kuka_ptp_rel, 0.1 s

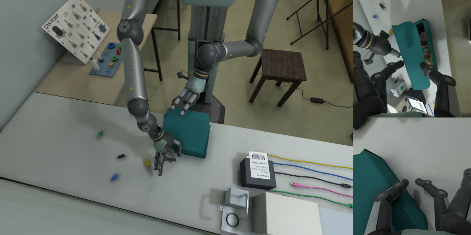R joints 62 7 -86 32 -44 10 147, 691 -20 53, 20 50 -85, 81 -57 -14, 13, tips 0 -16 145, 23 102 129, 0 15 147, -23 103 129. L joints 5 5 -39 117 18 -87 -2, 503 0 194, 48 -21 -85, -78 35 -52, 34, tips 0 27 145, 23 -103 129, 0 -25 147, -23 -103 129. Torso joints 886. Base. Camera 939 74 837, -49 -15 -86, -22 97 -4

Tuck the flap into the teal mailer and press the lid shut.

R: GRIP(13.7)
L: PTP_REL {A1 0.11, A2 -0.15, A3 0.12, A4 -0.16, A5 -0.04, A6 -0.02, A7 -0.11}
L: GRIP(34.3)
